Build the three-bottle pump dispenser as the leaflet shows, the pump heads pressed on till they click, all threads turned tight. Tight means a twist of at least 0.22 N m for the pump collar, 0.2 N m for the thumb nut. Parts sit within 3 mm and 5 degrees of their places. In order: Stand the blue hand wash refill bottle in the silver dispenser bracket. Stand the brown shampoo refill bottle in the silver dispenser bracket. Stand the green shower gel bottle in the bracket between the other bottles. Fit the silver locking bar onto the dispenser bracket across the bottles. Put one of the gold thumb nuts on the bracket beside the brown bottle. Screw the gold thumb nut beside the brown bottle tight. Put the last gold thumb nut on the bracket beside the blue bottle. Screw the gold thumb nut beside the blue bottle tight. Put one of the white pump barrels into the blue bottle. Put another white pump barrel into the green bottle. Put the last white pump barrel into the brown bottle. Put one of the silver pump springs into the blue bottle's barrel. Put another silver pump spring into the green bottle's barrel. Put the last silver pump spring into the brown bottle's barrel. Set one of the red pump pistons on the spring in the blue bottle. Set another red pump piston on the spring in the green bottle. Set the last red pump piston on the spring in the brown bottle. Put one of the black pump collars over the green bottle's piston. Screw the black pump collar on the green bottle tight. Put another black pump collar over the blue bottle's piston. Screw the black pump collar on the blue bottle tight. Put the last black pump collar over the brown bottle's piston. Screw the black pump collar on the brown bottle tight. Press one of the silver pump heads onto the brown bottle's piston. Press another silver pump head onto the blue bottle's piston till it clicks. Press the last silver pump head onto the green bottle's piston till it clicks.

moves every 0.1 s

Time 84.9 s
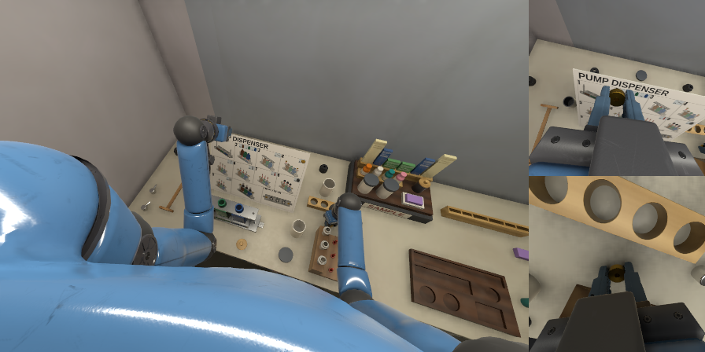C558 R573721323500600500597500522025e558652245 L466635381520570568596499472023e453650285 E518558

R498488503500496500500
R495475506500492500500
R490467513500488500500
R486465519499484500500
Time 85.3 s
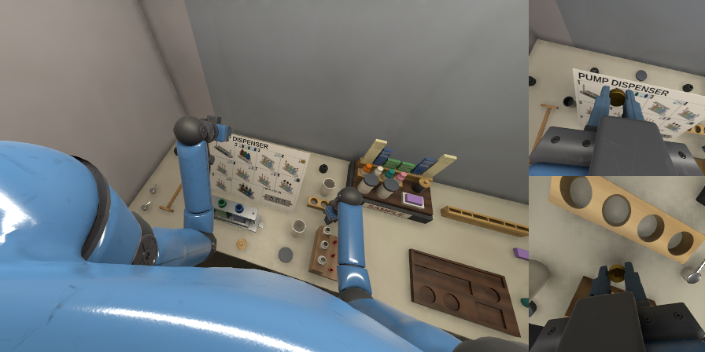C558 R571712326500600501594500533025e558651247 L466635381520570568596499472023e453650285 E518558

R484466522499482500500
R483467523500482500500
R483469522500483500500
R485471520500485501500
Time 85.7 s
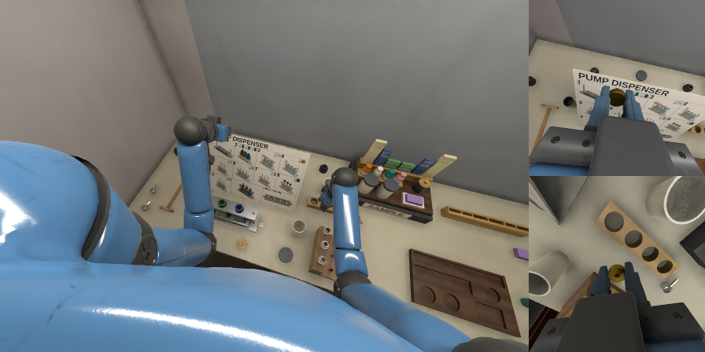C558 R564698336500600500582500557025e557649256 L466635381520570568596499473023e453650285 E518558

R488478515500488501500
R492486510500492500500
R496493505500496500500
hold
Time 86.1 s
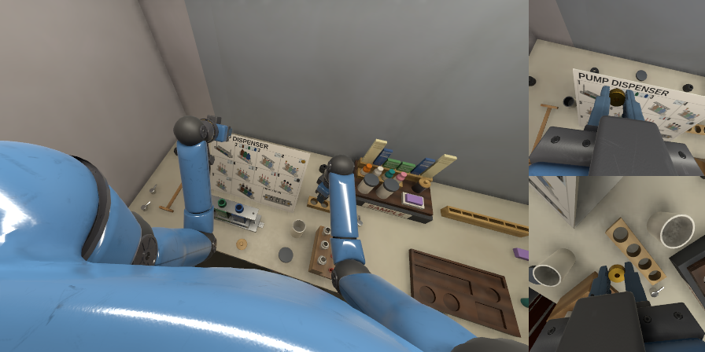C558 R560691341500600500574500568025e557647262 L466635381520570568596499472023e453650285 E518558

hold
hold
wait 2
B497503500
B492508500
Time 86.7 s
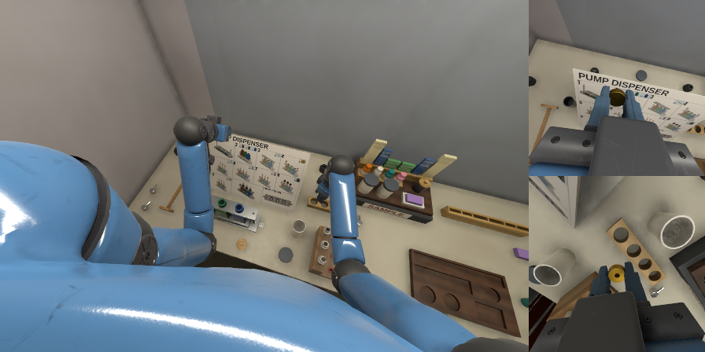C558 R560691341499600500574501568025e556647262 L466635381520571568596500472023e452650284 E518558

B485514500
B479519500
B474524500
B470528500
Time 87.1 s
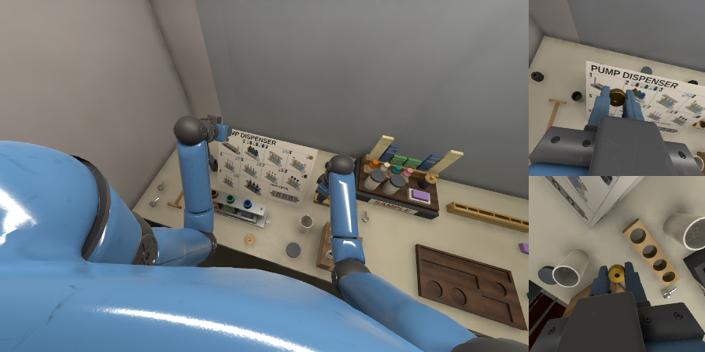C558 R559691341499600500574501568025e556647262 L465635381520571568596500473023e452650284 E518558

B467531499
B465532499
B464533500
B463534500
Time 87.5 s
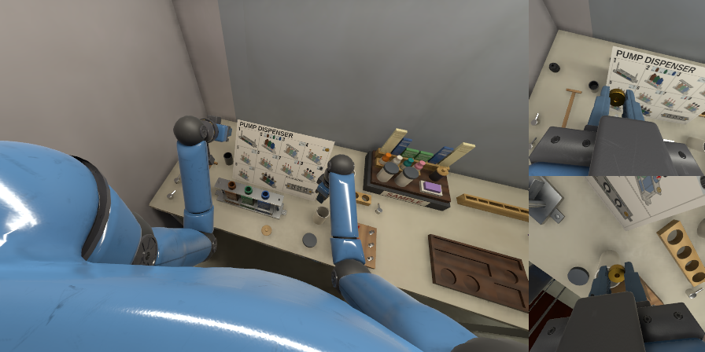C558 R560691341499600500574501568025e556647262 L466635381520570568596499472023e453650285 E518558

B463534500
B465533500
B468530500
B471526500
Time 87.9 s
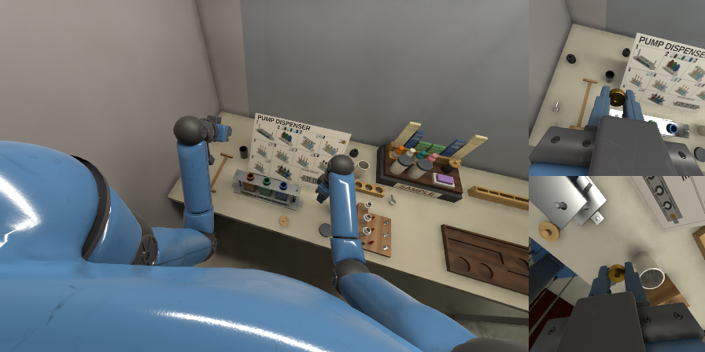C558 R560690341500600500574500568025e558647263 L466635381520570568596499472023e454650285 E518558

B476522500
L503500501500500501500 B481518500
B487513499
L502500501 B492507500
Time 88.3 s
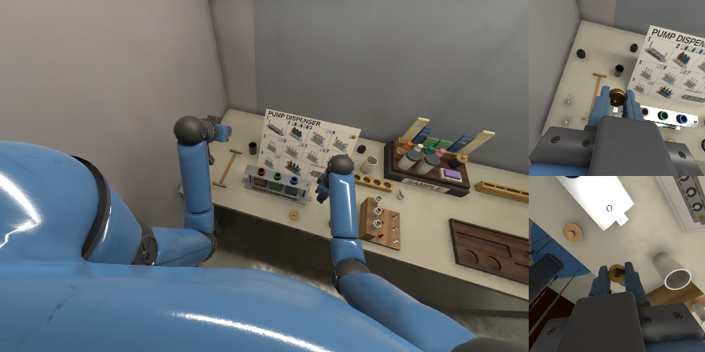C558 R560691341500600500574500568025e557647263 L466635381520570568596500472023e454650285 E518558

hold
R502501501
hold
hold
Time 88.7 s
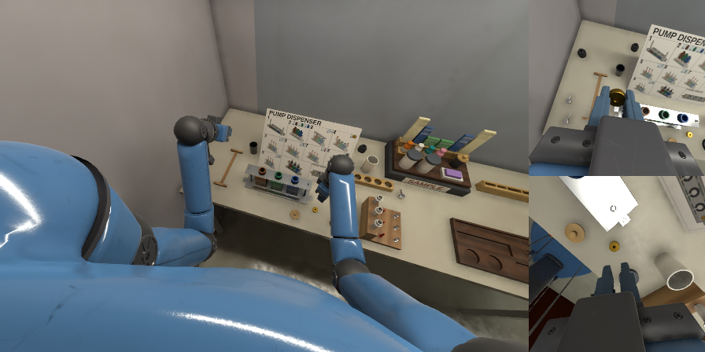C558 R560691341499600500574501568014e556647262 L466635381519571568596500472023e453650285 E518558

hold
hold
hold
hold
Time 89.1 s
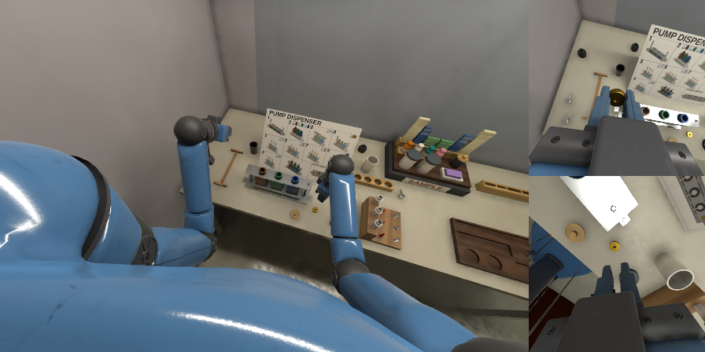C558 R560691341500600500574500568014e557647263 L466635381520570568596500472023e453650285 E518558

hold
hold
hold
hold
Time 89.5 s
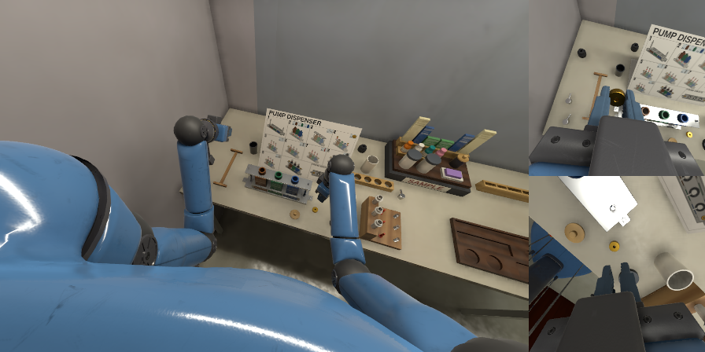C558 R560691341499600500574501568014e556647262 L466635381519571568596500472023e453650285 E518558

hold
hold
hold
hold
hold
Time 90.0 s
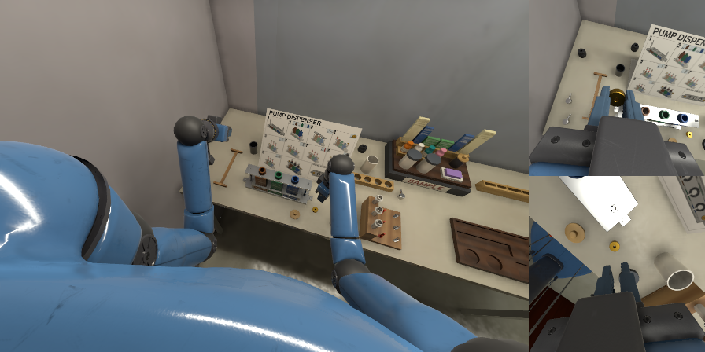C558 R560691341499600500574501568014e557647262 L466635381520570568596500472023e453650285 E518558

R499512499
R498525499
R498532499
R498533499501500499530
